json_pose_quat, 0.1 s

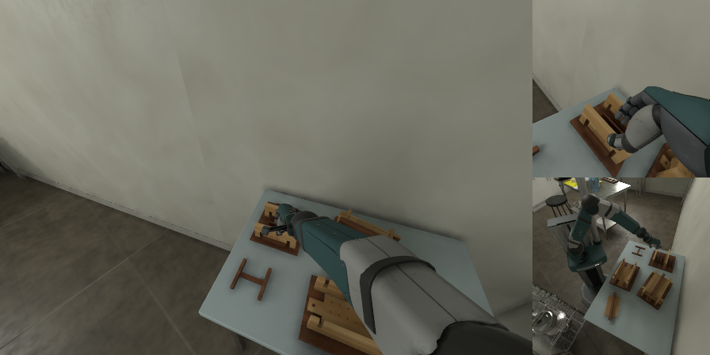R 189 605 1022, -15 18 -97, 49 87 8, 29, tips 15 25 124, 22 69 125, 4 68 125. Base. Head 65 41. Camera -24 249 1609, 32 68 -66, 90 -43 0
{"arm": {"position": [0.189, 0.605, 1.022], "rotation": [0.098, -0.248, -0.961, -0.069], "gripper": 0.029, "thumb": [0.015, 0.025, 0.124], "index": [0.022, 0.069, 0.125], "middle": [0.004, 0.068, 0.125]}, "base": [0.000, 0.000, 0.000], "head": [1.130, 0.721]}

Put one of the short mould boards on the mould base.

{"arm": {"position": [0.194, 0.619, 1.018], "rotation": [0.146, -0.304, -0.938, -0.080]}}
